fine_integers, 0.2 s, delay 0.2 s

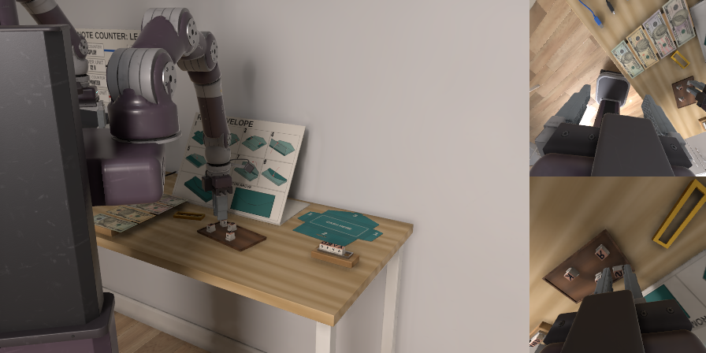R 457 -346 44, 0 0 -100, 97 23 0, 24. L 488 9 290, 0 0 -100, 0 -100 0, 94. Base. Camera -897 -263 614, 94 -15 -32, -16 -99 -1
45742,-34550,4420,19445,24640,9,2393,48750,934,29022,-31397,1,32,9400,0,0,0

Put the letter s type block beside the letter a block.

45742,-34473,2580,19470,24554,-13,0,48748,937,29023,-31410,1,33,9400,1,-2,-2
